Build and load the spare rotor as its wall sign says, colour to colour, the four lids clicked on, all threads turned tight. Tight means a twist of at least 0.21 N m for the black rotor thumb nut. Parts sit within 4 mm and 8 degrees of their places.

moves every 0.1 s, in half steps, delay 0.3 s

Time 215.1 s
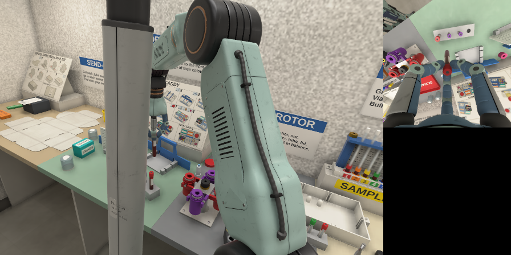C527 R478597421500600500490500599013t500486646i513507646m488507646e512507349

R589504454
R582508458
R559512470
R534512482
R515508493499498498500
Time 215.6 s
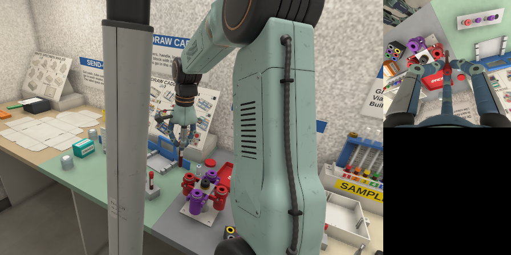C527 R500597409499600500490500599013t500486646i513507646m488507646e525496335

R504504498
hold
hold
hold
R501502502
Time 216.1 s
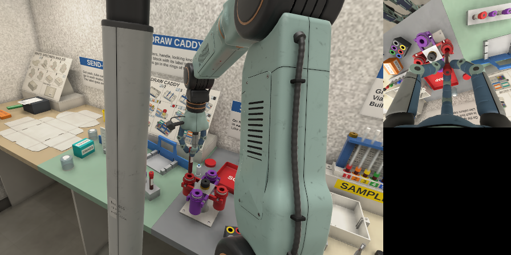C527 R509599404500600500489500599013t500486646i513507646m488507646e529494331

R501506502
R501508502
R500510500
R500510500
R500512500501500502500
R502512499
R502510499
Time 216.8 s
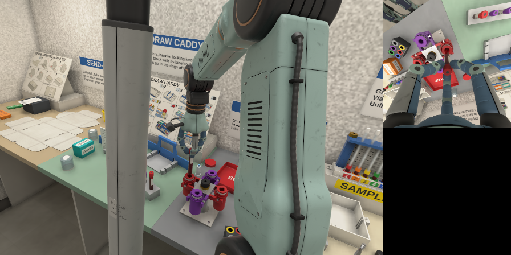C527 R509601405500600500489500599013t500486646i513507646m488507646e529495332

R500508500
R498508501
hold
R500502500
hold
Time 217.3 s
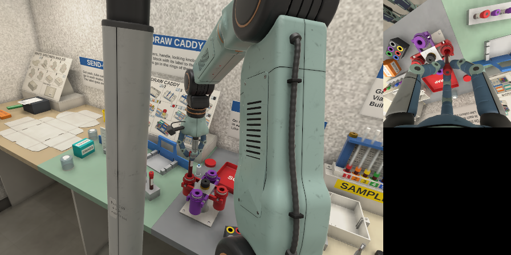C527 R510604405499600500489500599013t500486646i513507646m488507646e529495333

hold
R500512500
R500528500
R500542500
R500550500
R502550499
